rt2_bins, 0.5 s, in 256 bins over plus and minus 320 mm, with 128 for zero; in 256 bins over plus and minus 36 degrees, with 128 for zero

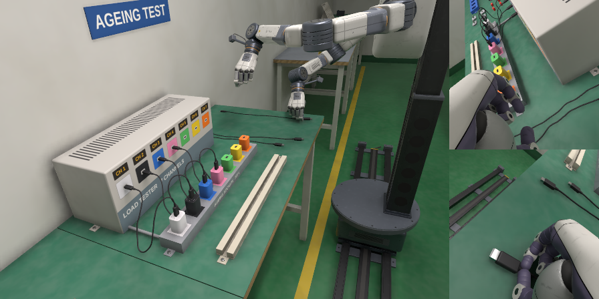R 392 202 -5, -12 -1 -99, -11 99 1, 0, tips 18 38 105, 19 51 107, 7 44 66, -9 40 58, -21 41 53. L 614 408 215, 12 0 -99, 1 -100 0, 10, tips 18 -29 106, 18 -65 108, 7 -44 74, -10 -40 66, -21 -39 59. Base. Camera 124 1557 608, 40 -78 -49, -90 -42 -7

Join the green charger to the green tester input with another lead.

0 124 128 140 128 128 122 255 127 126 130 127 130 130 128 128 127 128 128 128 128 129 127 129 114 120 128 128 128 229 128 128 128 128 128 128 128 128 128 128 128 128 128 128 128 128 128 128
